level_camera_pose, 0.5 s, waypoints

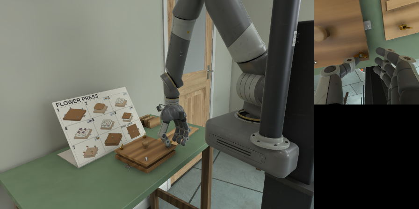R 59 411 851, 1 100 -1, 80 0 60, 40, tips 0 -31 175, 30 33 178, 0 33 178, -30 33 178. Base. Camera 1279, -1 27 96, 100 3 0
R515603463501600499580500560040t500500500i500500500m500500500r500500500 B500500500

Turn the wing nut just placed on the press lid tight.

R513603465500600500581500559051t500490501
